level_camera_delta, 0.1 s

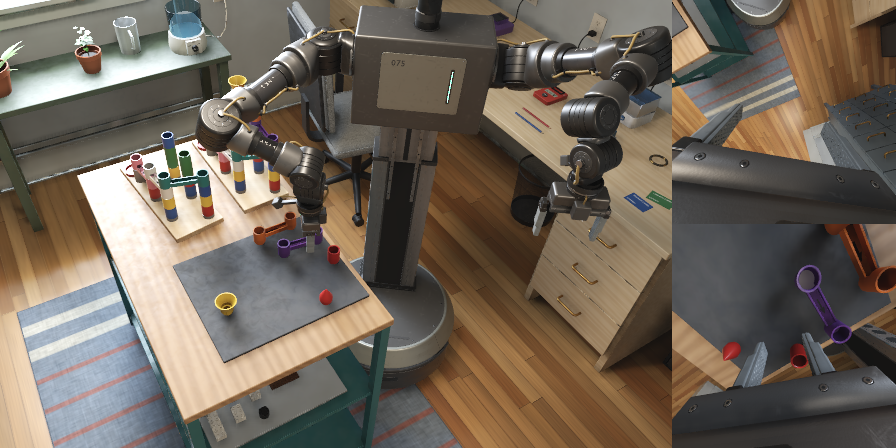R -35 1249 1172, 0 100 0, -12 0 99, 50. L 527 949 933, 0 100 -1, 99 0 -11, 110. Base. Camera 1368, 2 71 70, 100 -3 0

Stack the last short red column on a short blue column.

R550519516500500500500 L500500500 B500500500
